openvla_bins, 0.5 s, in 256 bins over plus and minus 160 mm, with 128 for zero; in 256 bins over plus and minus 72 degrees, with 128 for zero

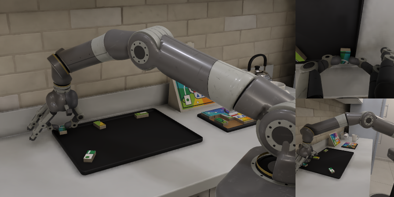R -326 112 1316, -14 83 54, -91 11 -41, 19, tips 0 -22 158, 30 110 168, 0 21 160, -30 110 168. Base. Camera 562, -1 -94 -33

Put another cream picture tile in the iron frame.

148 111 126 128 134 130 7 128 128 128 128 128 128 128 128 128 128 128 128 128 128 128
